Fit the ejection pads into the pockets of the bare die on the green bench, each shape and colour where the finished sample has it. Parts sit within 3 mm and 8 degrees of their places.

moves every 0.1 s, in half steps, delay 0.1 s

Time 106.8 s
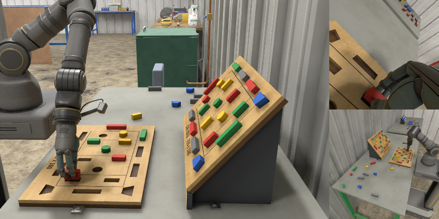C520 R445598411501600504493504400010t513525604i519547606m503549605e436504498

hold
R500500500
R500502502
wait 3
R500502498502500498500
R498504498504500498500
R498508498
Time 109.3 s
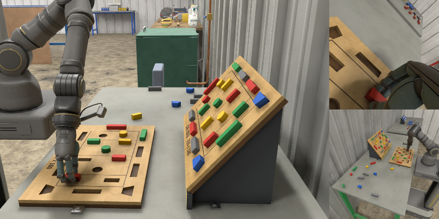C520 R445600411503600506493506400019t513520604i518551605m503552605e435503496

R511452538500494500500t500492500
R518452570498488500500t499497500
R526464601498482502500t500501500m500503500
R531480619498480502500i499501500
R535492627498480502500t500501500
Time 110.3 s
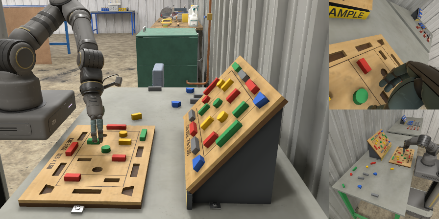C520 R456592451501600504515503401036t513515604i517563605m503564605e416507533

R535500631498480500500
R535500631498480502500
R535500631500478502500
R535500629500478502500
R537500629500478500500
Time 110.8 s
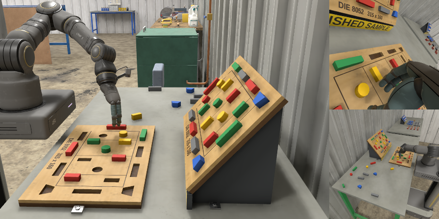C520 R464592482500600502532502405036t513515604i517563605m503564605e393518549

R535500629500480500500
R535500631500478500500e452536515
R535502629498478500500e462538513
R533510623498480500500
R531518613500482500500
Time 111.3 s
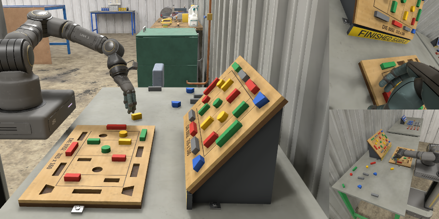C520 R471592509500600500546500411036t513515604i517563605m503564605e384525552

R524528585500486500500
R515532554500488500500
R509526526
hold
hold
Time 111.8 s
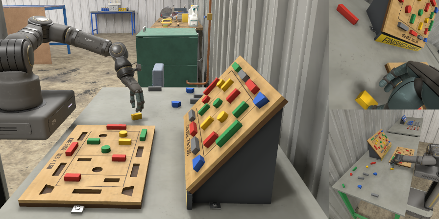C520 R474598522500600499553500415036t513515604i517563605m503564605e383529553

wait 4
R502498496
hold
hold
hold
R500512500t500503500i500497500m500498500
R500524500502500500500t500505500i500495500m500496500
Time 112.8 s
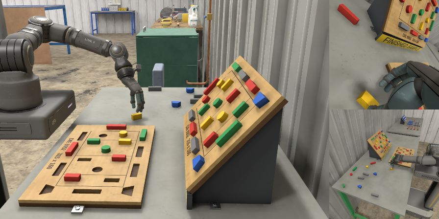C520 R474598521500600500553500415036t513515604i517563605m503564605e384529553

R500532500t500505500i500495500m500496500
R500530500t500505500i500495500m500496500
R502522498t500504500i500495500m500496500
R502514498t500504500i500495500m500496500
Rt500504500i500495500m500496500
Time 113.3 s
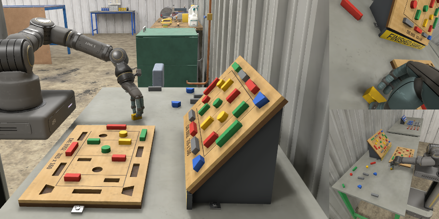C520 R474603522500600500552500415022t513522605i517556605m503557605e385531553

Rt500504500i500495500m500496500
Rt500504500i500495500m500496500
R500496498t500505500i500494500m500496500
R500482498t499500500i500499500m500496501
R498462492m500496500
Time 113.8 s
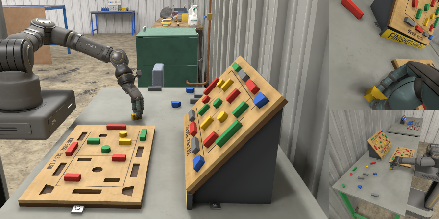C520 R474603522500600500553500415013t513525605i518550606m503552605e385531553

R495438474500504500500t500506498i500494498m500500499
R489424446500508500500t501514496i500490497m500499498e486466492
R480434414500512500500t502519494i499488496m500497498
R473456387500514500500t502519494i499488495m501495498
R471478371500514500500i499487495
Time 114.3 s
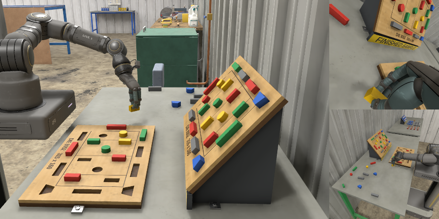C520 R472591512500600501549500413011t512527604i517549606m503551605e383524551

R471490363500516502500
R471498361498516502500t503517494
R471500361498516500500e558468481
R469500361498516500500e565464474
R467500361500516500500e573460466
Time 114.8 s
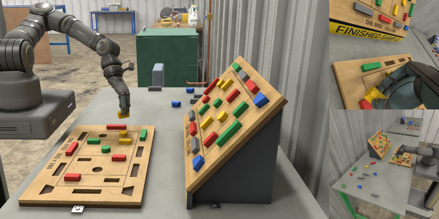C520 R466589484500600501539501408010t512527604i518549606m504551605e393515547

R465500361500516500500
R465500361500514500500
R461500363498514500500
R457500365498516500500
R453498367498516500500
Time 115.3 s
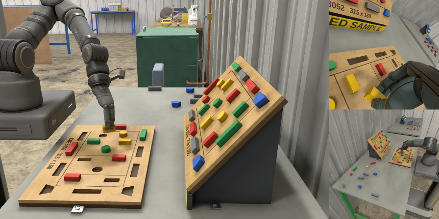C520 R458589455500600501528501404010t513527604i518549606m504551605e411504534

R449498367498516500500
R443498369498516500500
R437500371500516500500
R431500376500516500500
R425500380500516500500
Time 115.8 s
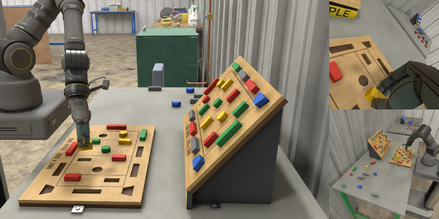C520 R446589428500600501517501401010t513527604i518549606m504551605e420492507

R417498384498516500500
R411498390498516500500
R403498394498516500500
R400498400498516500500t504517494
R396498408498516500500
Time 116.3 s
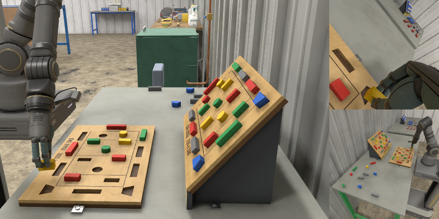C520 R428589404500600501506501400010t513527604i518549606m504551605e415486482

R396500420498514500500
R412504438500512500500
R433508456500510500500
R461506475
R482504488
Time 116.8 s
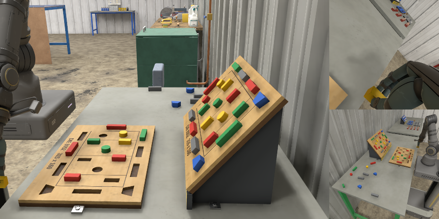C520 R410590390500600500497500400010t514527604i518549606m504550605e405485468

hold
hold
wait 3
R502500502
R502502502
hold
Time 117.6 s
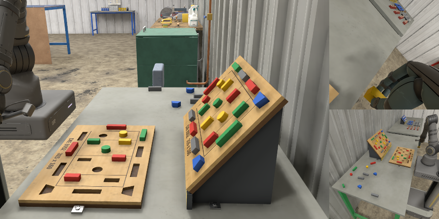C520 R408591389500600500496500400010t514527604i518549606m504550605e405485467

hold
R500500502
hold
hold
B500501500
B501508500
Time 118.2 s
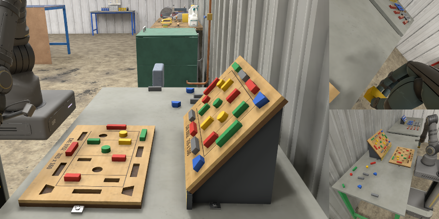C520 R408591390500600500496500400010t514527604i518549606m504550605e405485468

B503520499
B505534499
B507546499
B508555499
B508559498
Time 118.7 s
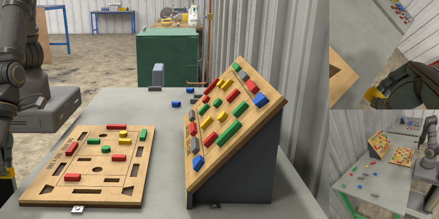C520 R412591409500600500496500400010t514527604i518549606m504550605e408485487

B508559498
B508555498
B507548499
B506537499
B504523499
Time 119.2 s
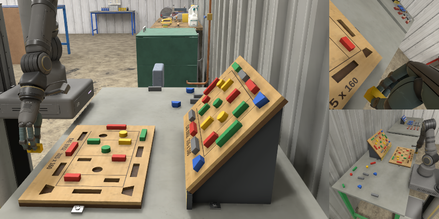C520 R416591436500600500495500400010t514527604i518549606m504550605e413485513

Rt501517494 B503509500
B510501500
B525499500
B540500500
B550500501
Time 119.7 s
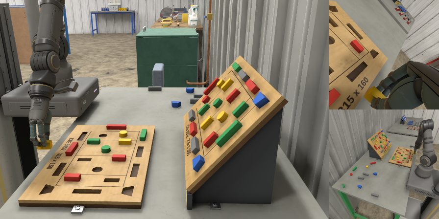C520 R426591437500600500495500400010t513527604i518549606m504551605e423485515

B551500501
B546500501
B534500500
B517500500
hold
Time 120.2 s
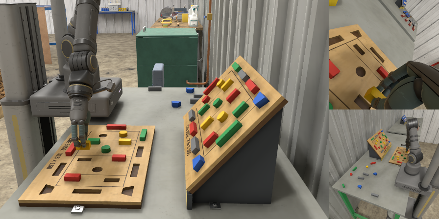C520 R448591437499600500496500400010t513527604i518549606m504551605e444485514

hold
hold
hold
hold
hold
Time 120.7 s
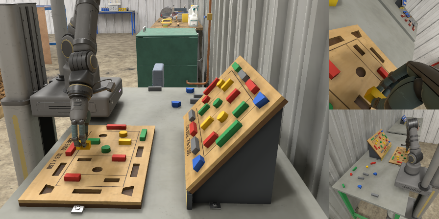C520 R446591437500600500496500400010t513527604i518549606m504551605e443485514

R500520500498504500500t503517494m499495498
R498536502494506498500
R498542502494508498500
R500530502494506498500
R502518502
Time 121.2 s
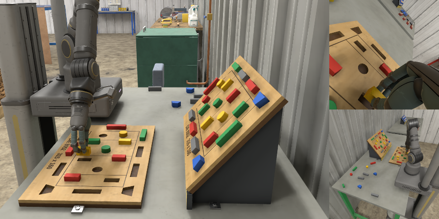C520 R446597437500600497492497400010t514527604i518549606m503550605e443487510

hold
hold
hold
R500502498500496500500
R500506498500492500500
R500510498
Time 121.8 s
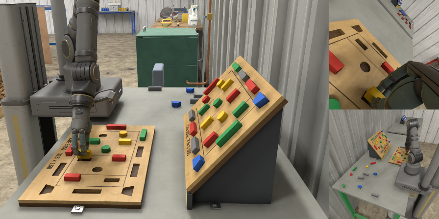C520 R446598437500600496492496400010t514527604i518549606m503550605e442487508

R500512500
R500516500
R500518500
R500518500
R502518500
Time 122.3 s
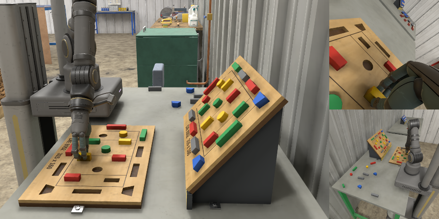C520 R446601437501600496495496400010t514527604i518549606m503550604e441488505

Rt501517495m501497499
R502510500502500500500
hold
hold
hold
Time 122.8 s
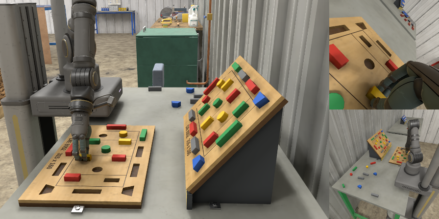C520 R446602437501600497495497400010t514527605i518549606m504550604e441489504

R502504500t500509498i500493498m500498500
R502500500t500500499i500499500m500499500
R502498500t500499500i500501500m500501500
Rt500499500i500502500m500502500
R500496500t500499500i500502500m500503500
R502490500t500498500i500503500m500503500
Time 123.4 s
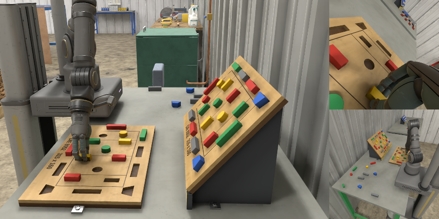C520 R446601436501600497495497400014t513524605i518551606m503551605e441488505

R504476502t500492499i500510499m500509500
R510460510500498500500t500490499i500512499m500511500
R535452531498496500500t500493500
R563450552498494500500
R588464576498492500500i500501500e528480589
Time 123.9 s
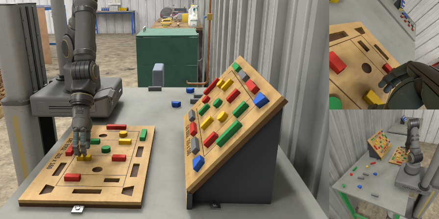C520 R448596438501600497496497400034t513515604i518562605m503562605e441486511

R600478590498492500500e524486583
R604492598498492500500
R603498604498492500500
R601500608
R595500610500494500500
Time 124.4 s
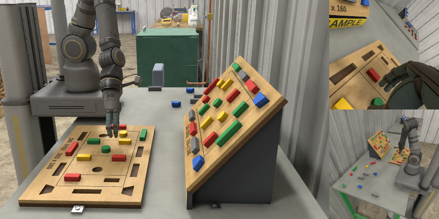C520 R469591458501600494502494400036t513514605i518563605m503564605e445482529

R593500612
R591500614500496500500
R589502616500496500500
R585502616
R583500618502498500500
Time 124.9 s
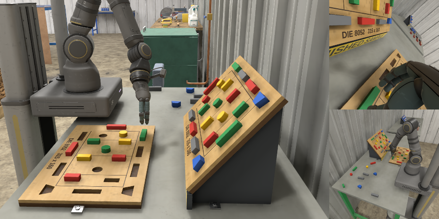C520 R489591482501600494505493400036t513514605i518563605m503564605e447482536

R581500618
R579500620
R577502622502502500500
R575500624504504502500
R573500624
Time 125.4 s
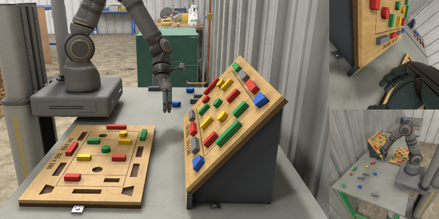C520 R504591504501600494505494400036t513514605i518563605m503564605e451485542

R571500624504506500500
R569502624504506500500e539536547
R567502624504508500500
R567502626504508500500
R565502626504508500500
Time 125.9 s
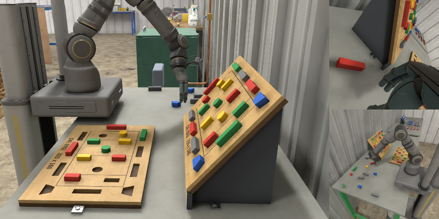C520 R520591534500600496500496400036t513514605i518563605m503564605e462493553

R565504626504508500500
R561510623506508500500
R557516613506508500500e553572527
R542528585e546566515
R529534553e536554507
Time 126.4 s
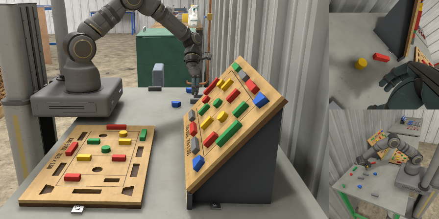C520 R533593560499600499494499400036t513514605i518563605m503564605e472507560

R515526526502502498500
R506514510
hold
hold
hold
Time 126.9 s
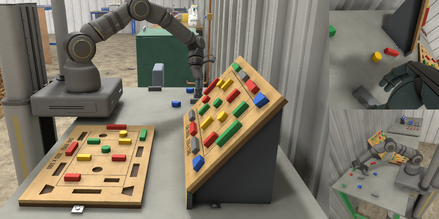C520 R536597565500600500493500400036t513514605i518563605m503564605e475511561

hold
hold
R500498496
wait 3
R498510498t499504500i500497500m500498501
R496522500t499506500i500495500m500496501
R496530500t500506500m500495500
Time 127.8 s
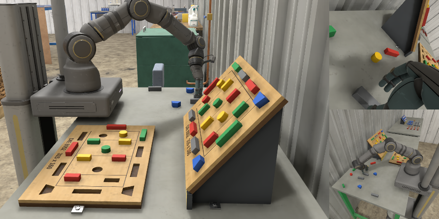C520 R536598565500600500493500400035t513515605i518563605m503563605e475511560

R498528500t500505500i500495500m500494500
R500520500t500505500i500495500m500494500
R500514498t500505500i500495500m500495500
Rt500505500i500495500m500494500
R500502498t500505500i500495500m500494500
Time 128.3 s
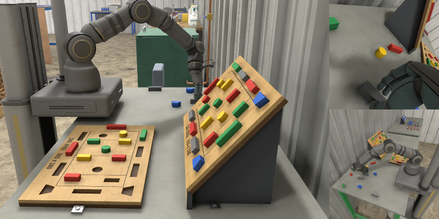C520 R536603565500600500493500400017t513524605i518554605m503554605e476514561

Rt500505500i500495500m500494500
R500496498t500502499i500499499m500499499
R498482498t500508497i500496498m500498498
R496462494500498502500t501514495i499493497m500496497
R485436478502488502500t501517494i499490497m500494498
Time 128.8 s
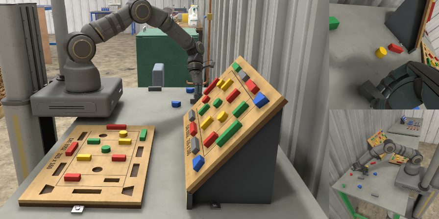C520 R536602565500600500493500400012t513527604i518551605m503552605e475512561

R471424459504476500500
R454432429504464500500
R440454405504456500500
R435476388502454502500
R433490380504452502500
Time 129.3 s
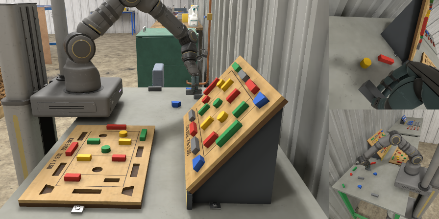C520 R528589553500600502514502401010t513528604i517551605m503551605e462493550

R437498375504452504500
R439500373502452504500
R443500373502452502500
R445500373502452502500
R447500373502452502500
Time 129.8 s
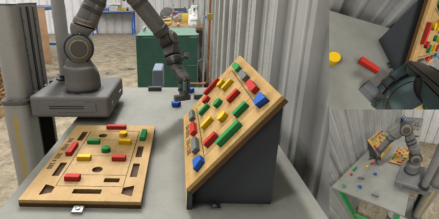C520 R515589527498600504548505412010t513528604i517551605m503551605e447482539

R449500371502452502500
R451500371500452502500
R451500373500452502500
R451500373500452502500
R449498373500454500500
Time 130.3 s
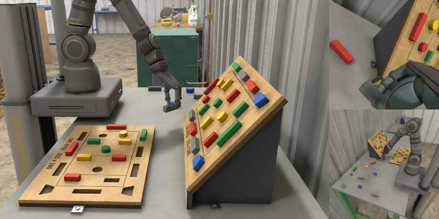C520 R504589500495600504575506434010t513528604i517551605m503551605e439480531

R447498373500454500500
R443498375500452500500
R439500377500452500500
R435500380500452500500
R429500382500452500500
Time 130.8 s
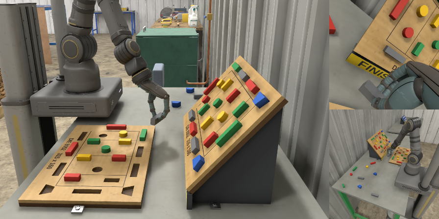C520 R494589476494600502592506461010t513528604i517551605m503551605e441482524

R425500386500452498500
R417500390500460498500
R411500394500470498500
R406500400500482498500
R400500406500490496500
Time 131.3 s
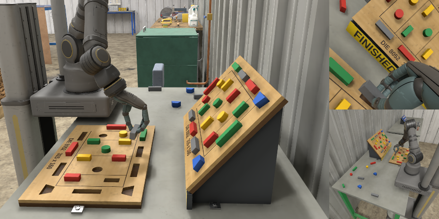C520 R477589451495600500599505491010t513528604i517551605m503551605e447489509

R394500415
R386500421500500496500
R380500429500500496500
R378504437500500496500
R381516449500500496500
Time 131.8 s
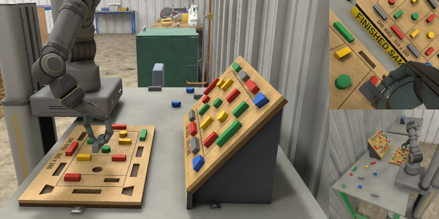C520 R452589432498600500600502496010t513528604i517551605m503551605e441499492

R391528459498502496500
R419540474
R452544485
R480532494500500500500
R494518498
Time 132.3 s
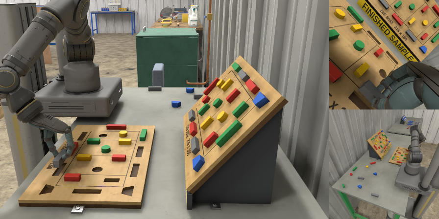C520 R433596425500600500600500495010t513528604i517551605m503551605e434507483

hold
Rt501514495m501494497
hold
hold
hold
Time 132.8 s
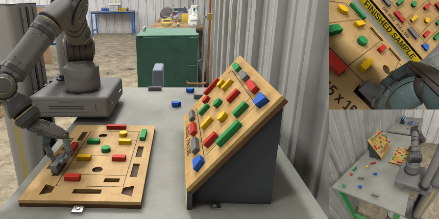C520 R433597425500600500600500495010t513528604i517551605m504551605e434507482

R502498502
R502498504
hold
hold
hold
R500502500502496496500
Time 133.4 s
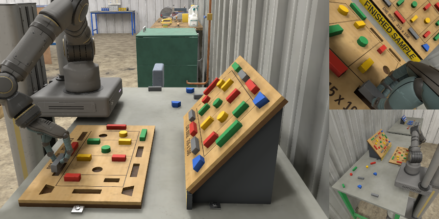C520 R433597425500600500600500495010t513528604i517551605m504551605e434507482

R498506502504494494500
R498506502504494494500
hold
hold
R502498500
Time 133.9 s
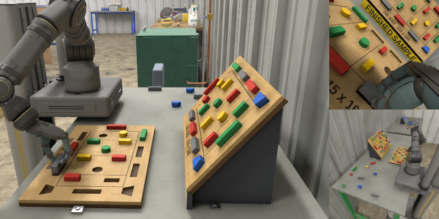C520 R433598425503600502600497498010t513528604i517551605m504551605e433509481

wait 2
R500502500
R500506500
R500510500
R502512500
R502514500
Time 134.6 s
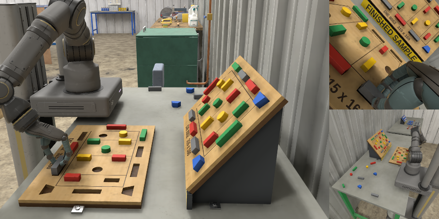C520 R433599425503600502600497498010t513528604i517551605m504551605e433509481

R502518500
R502518500
R502518500
hold
hold
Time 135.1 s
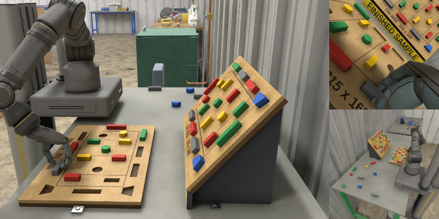C520 R433601425503600501600497498010t513528604i517551605m504550605e433511480

hold
R502504500t500511497i500493498m500496499
R502498500t500504499i500498499m500499499
R502496500t500499500i500501500m500501500
Rt500499500i500501500m500501500
R502494500t500499500i500502500m500502500
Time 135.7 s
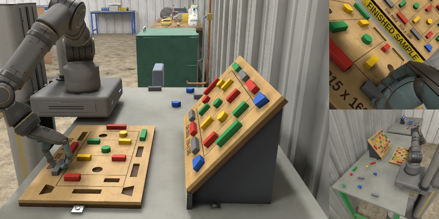C520 R433601425503600502600497498013t513526604i518552605m504552605e433511480

R502490502t500498500i500502500m500502500
R504474504t500495500i500506500m500506500e510486510
R510460512t500489500i500510500m500510500
R533450535498494500500t500491500
R557452561498490500500
